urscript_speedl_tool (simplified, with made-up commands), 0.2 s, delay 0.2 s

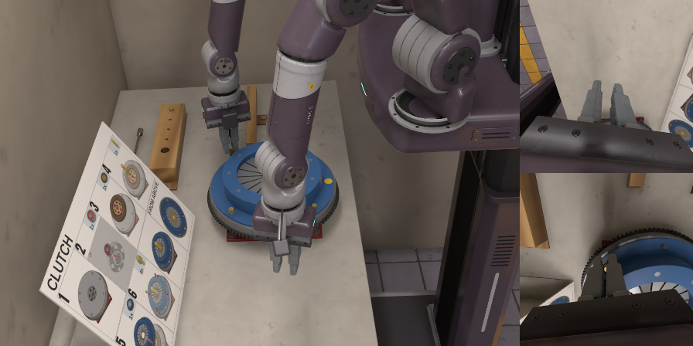R -118 917 1174, 1 100 0, 97 -1 26, 9. L -5 868 777, 0 100 0, -97 0 25, 18. Base. Camera 1023, -4 65 76, 100 6 0

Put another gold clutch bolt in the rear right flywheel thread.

right: speedl(in_tool([-0.003, 0.004, 0.002, 0.00, 0.00, 0.00]), a=5)
right: rq_move(255)
left: speedl(in_tool([0.000, 0.000, 0.000, 0.00, 0.00, 0.00]), a=5)
left: rq_move(206)
set_base([0.000, 0.000, 0.00])
